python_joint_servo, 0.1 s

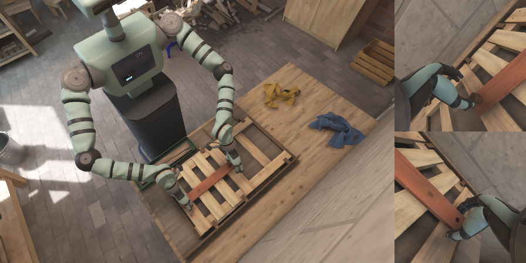R joints 59 40 -74 76 52 -60 85, 583 -174 68, 0 1 -100, 100 -3 0, 52, tips 12 7 105, 20 72 106, 6 72 105. L joints 63 27 -63 67 55 -70 76, 615 90 119, 0 0 -100, -100 4 0, 56, tips 13 -5 105, 20 -73 105, 6 -74 105. Torso joints 336. Base. Camera 823 -211 1085, -41 27 -87, 64 76 -7
right.servo_j([1.033, 0.704, -1.295, 1.333, 0.903, -1.053, 1.481])
right.gripper.move(0.052)
right.move_thumb(0.012, 0.007, 0.105)
right.move_index(0.020, 0.072, 0.106)
right.move_middle(0.006, 0.072, 0.105)
left.servo_j([1.100, 0.480, -1.105, 1.175, 0.960, -1.218, 1.335])
left.gripper.move(0.056)
left.move_thumb(0.013, -0.005, 0.105)
left.move_index(0.020, -0.073, 0.105)
left.move_middle(0.006, -0.074, 0.105)
torso.move(0.336)
base.move(0.000, 0.000, 0.000)

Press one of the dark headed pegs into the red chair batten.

right.servo_j([1.033, 0.705, -1.295, 1.336, 0.903, -1.054, 1.483])
right.gripper.move(0.053)
right.move_thumb(0.012, 0.006, 0.105)
right.move_middle(0.006, 0.072, 0.106)
left.servo_j([1.127, 0.438, -1.101, 1.063, 0.967, -1.162, 1.265])
left.move_middle(0.005, -0.073, 0.105)
